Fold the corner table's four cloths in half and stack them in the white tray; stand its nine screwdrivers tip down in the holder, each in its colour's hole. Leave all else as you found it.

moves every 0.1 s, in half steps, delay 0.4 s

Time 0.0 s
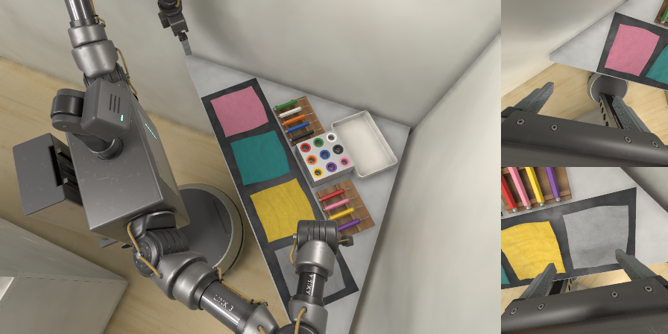C569 R532755278500600500540500408110e515667223 L432720448500600500540500408110e372632461

hold
B500500504
B500500514
B500500529
R499498503 L496500502 B500500543
R500498504 B500500554
B500500564
R499500503 L498500501 B500500571
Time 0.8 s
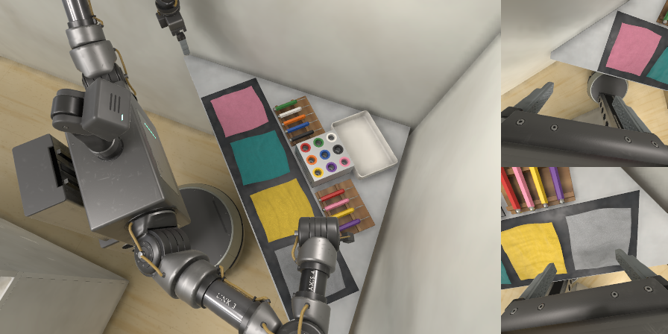C569 R533755281500600500542500409110e517667225 L429720449500600500542500409110e370632460

B500500575
B500500576
B500500574
B500500568
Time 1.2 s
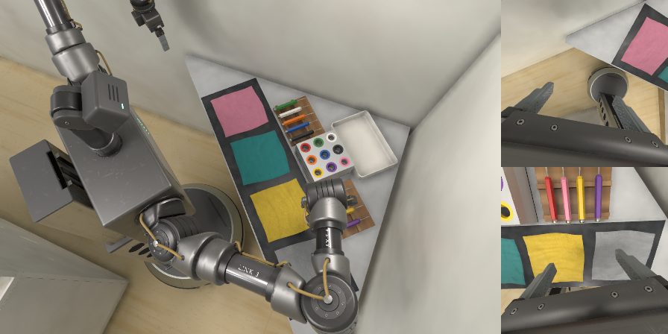C569 R539755305500600500557500418110e530667244 L408720453500600500557500418110e350633455

B500500561
B500500553
B500500541
R501500497 B500500527
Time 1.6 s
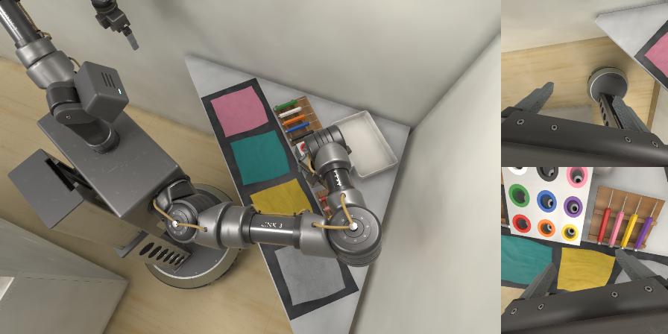C569 R540755337500600500573500432110e545667276 L379720452500600500573500432110e322633441

L502500499 B500500513
R503500496 L504500500
hold
hold
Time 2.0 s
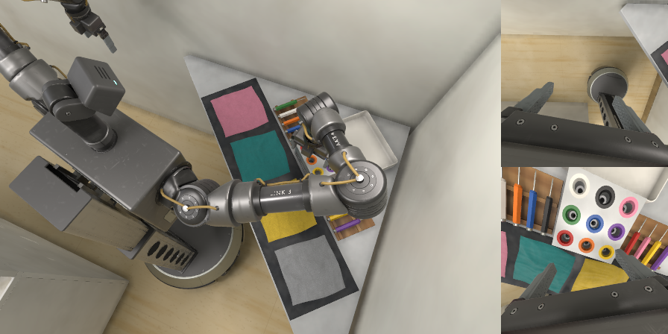C569 R536755357500600500582500443110e551667300 L361720448500600500582500443110e304633428

hold
hold
hold
L500500500499500498500
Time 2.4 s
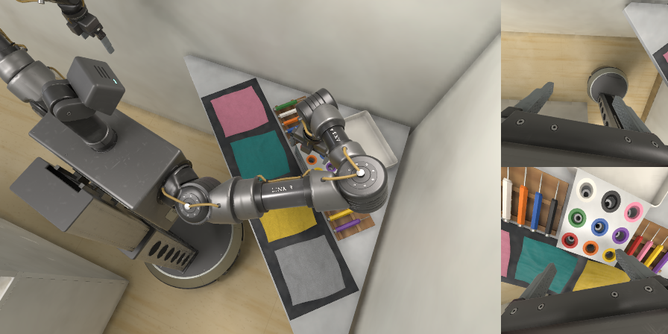C569 R536755359500600500583500444110e552667303 L360720448500600500583500444110e303633426

L496502502500498496500
L493504504498496492500
L491508504497494486500e460530491
L490510507496494479500e450540489
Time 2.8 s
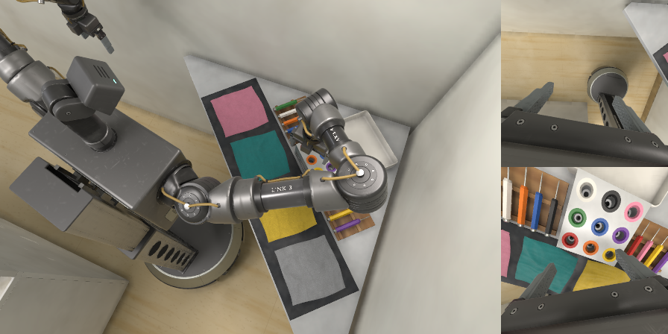C569 R536755359500600500583500444110e552667303 L360720448500600500583500444110e303633426

L492514506495496478500e442552491
L496518506494496474500e441566494
L503526505492496471500e437580496
L512530505492498466500e440594501
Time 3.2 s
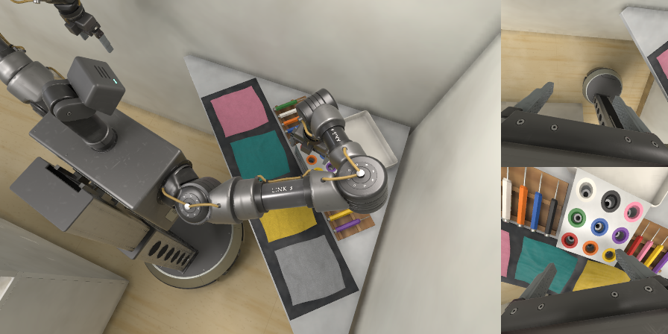C569 R536755358500600500583500444110e552667303 L358721449508600499585492447110e297637425

L522532504492502466500e449604510
L535536503490506462500e459618516
L551538499490510462500e472622525
L569536494491514460500e490628534
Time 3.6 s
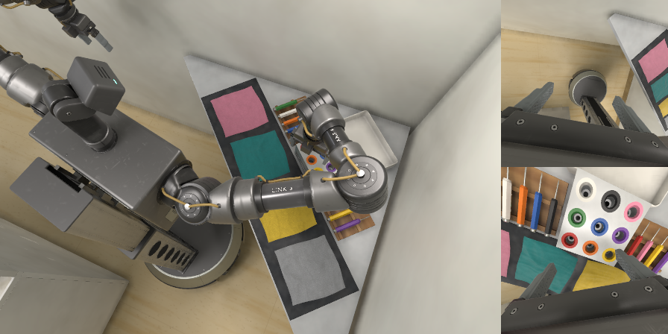C569 R536755358500600500583500444110e552667303 L358726450528596494582473450110e285650424

L584532489492520462500e508626547
L597526484493524463500e532624555
L612520477494530465500e554614562
L619510469497534468500e572592571
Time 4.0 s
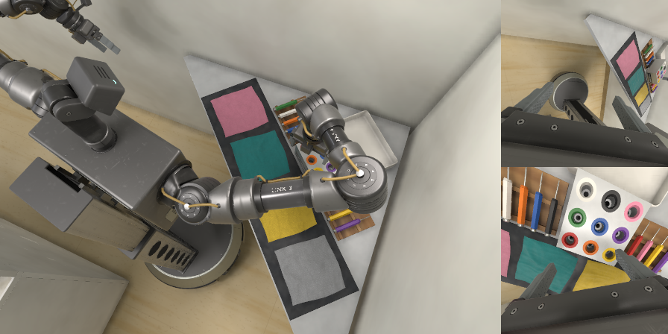C569 R536755358500600500583500444110e551668303 L367733450553584485569448449110e276674427

L623500460501538470500e589578574
L623494451504540473500e602562574
L618490445506540477500e609540570
L612488437509540482500e616520567
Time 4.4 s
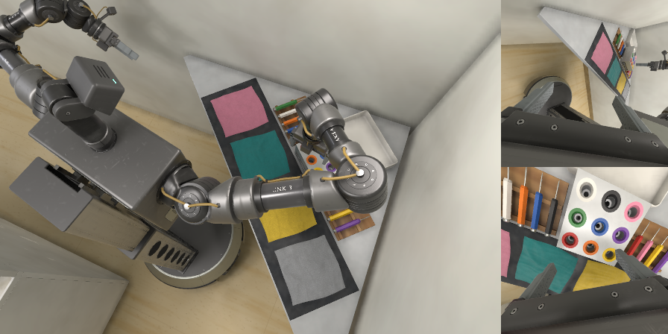C569 R536755359500600500583500444110e552667303 L388739446569566469541430442110e282700439

L601486434511540486500e621498562
L587488434514540488500e616486552
L575490435516538492500e611474543
L562492442517532494500e602466534
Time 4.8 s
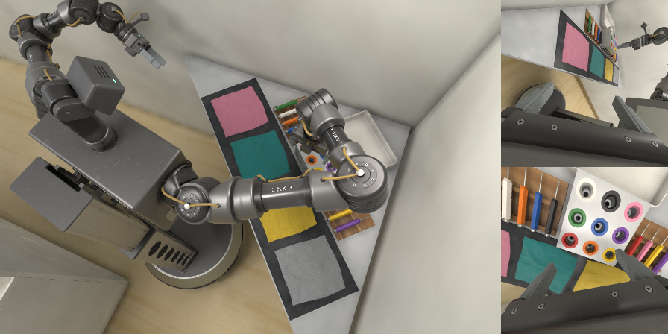C569 R536755359500600500583500444110e552667303 L413737436568555451510427432110e303714454

L552494447516530496500e590460524
L539498453515526499500e580464516
L530500462513522500500e568466511
L521502471511516499500e551472508
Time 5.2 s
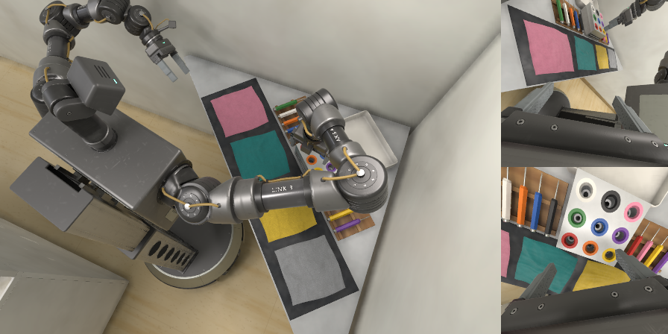C569 R536755358500600500583500444110e552667303 L431735422556556439484435426110e328711466

L514502479509512500500e538478503
L507502487506508499500e524486504
Le507490501
hold
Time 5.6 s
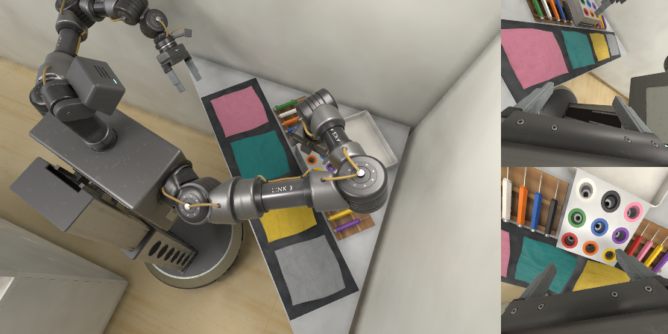C569 R536755358500600500583500444110e552667303 L439735413545562436470443424110e345704470

L500500500
hold
R500500500500500500460 L500500500500500500460
R495500503500498500460 L503502501503502501460
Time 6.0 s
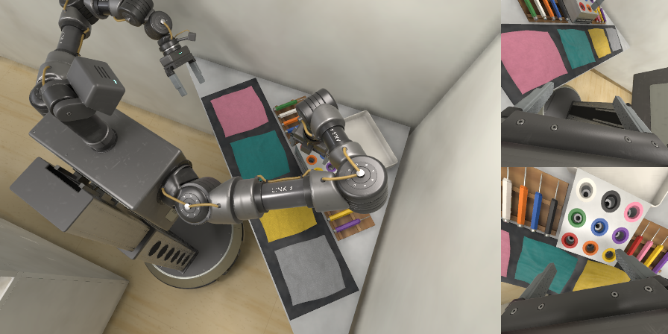C569 R536755358500600500583500444110e551667303 L441735411542564436466446423110e351700470

R485500510500492500460 L504506504507508501460
R474502520500486500460 L511512508513514500460
R463502530500482500460 L515516512520518499465
R458502532500480500466 L518520513521520498500
R456502533500478500500 L519520515521522498500
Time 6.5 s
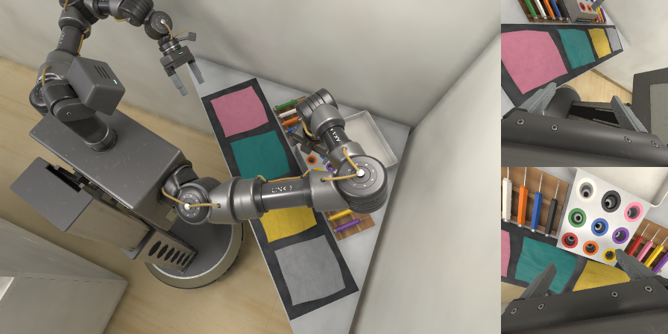C569 R536755359500600500583500445107e551667303 L441736411542565436466447423094e351700470

R456502533500478500500 L516520514522522500500
R456502533500478500500e487486554 L517520516522522500500
R456502533501478502500e484486553 L519520515522522500500
R456502533501478502500 L519520515524522499500
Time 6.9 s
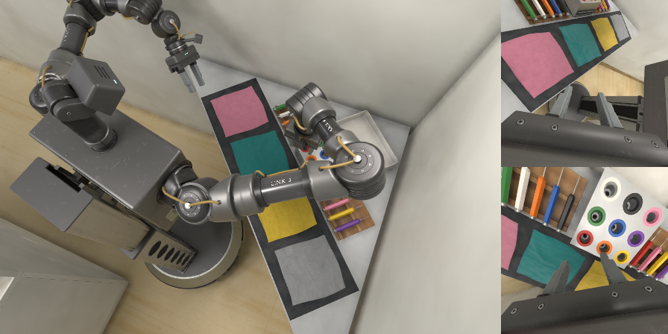C569 R529756364500600500589500455050e551666311 L444739413535572440456456422045e359696470

R454502534500480500500 L519520515524522499500
R456502533500480500500 L519520515522522500500
R456502533500478500500 L517520516522524500500
R456502533500478500500 L518518518524524499500
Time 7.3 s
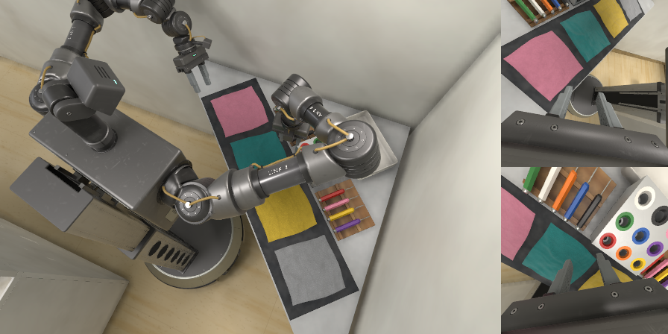C569 R520756371500600500595500470045e548663323 L448743416526581447443469424045e370690469

R456502533500478500500 L519518515523522497500e542470481
R460502531501478502500 L519518515521522498500e540458478
R463504528503478501500 L517518516522522500500e538460478
R464506527502478499500 L516518514524522499500e538472478
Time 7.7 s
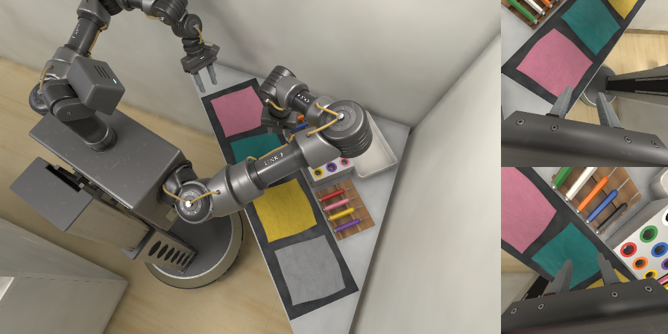C569 R511757378500600500599500485045e544662334 L452747420518589457430481431045e380685466

R464506527500478500500 L518520513522522500500
R463508530500480500500 L519522515521520501500
R459516534500480500500e471504548 L523530520519516502500
R452528538500478500500e464510558 L530542520518512504500
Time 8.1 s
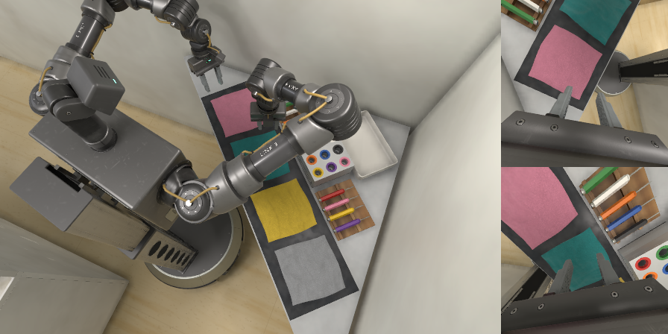C569 R502757385500600500600500501045e540662344 L456751423513595470419492441045e388678462

R451540540500476500500 L535552520520510508500
R451548540500476500500 L538560521521510510500
R461544533500478500500 L534554519520510508500
R471534526501482502500 L527542513514508506500
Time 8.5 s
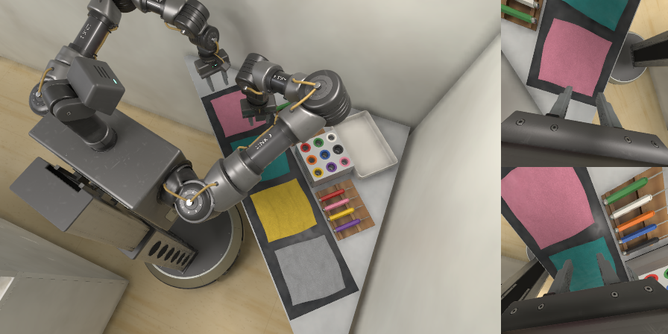C569 R494760391500600500599500517045e534663354 L460756426509598483412500453045e397675457

R481520516503488501500 L515524508508504503500
hold
L500502500502500499500
hold
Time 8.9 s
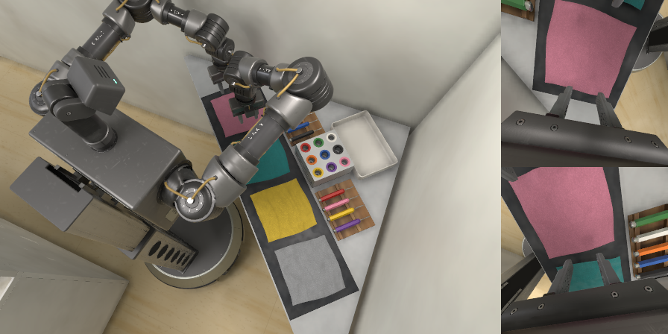C569 R484769399500600499594500533045e526669367 L467768431502600496408500460045e410679449

R500500500 L500500500
R500504500 L500504500
R500512500 L500510500
R498522501 L498522501
